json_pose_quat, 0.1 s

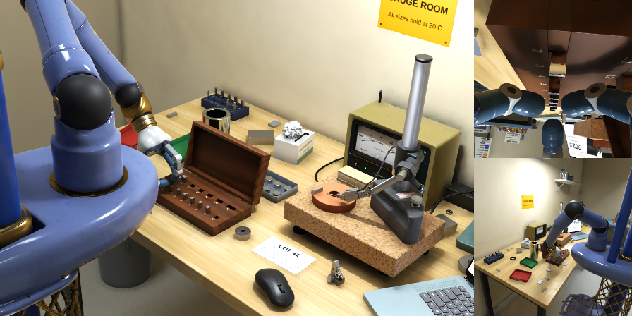R 334 56 54, -5 -71 -70, 90 -34 27, 17, tips 0 -16 133, 14 8 132, -14 8 133. Base. Camera -621 -1068 942, 63 60 -48, 70 -71 3
{"arm": {"position": [0.334, 0.056, 0.054], "rotation": [0.312, 0.786, 0.483, -0.224], "gripper": 0.017, "thumb": [0.000, -0.016, 0.133], "index": [0.014, 0.008, 0.132], "middle": [-0.014, 0.008, 0.133]}, "base": [0.000, 0.000, 0.000]}

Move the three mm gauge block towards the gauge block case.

{"arm": {"position": [0.340, 0.062, 0.080], "rotation": [0.304, 0.780, 0.497, -0.227], "gripper": 0.022, "thumb": [0.000, -0.019, 0.133], "index": [0.016, 0.009, 0.132], "middle": [-0.016, 0.009, 0.133]}}
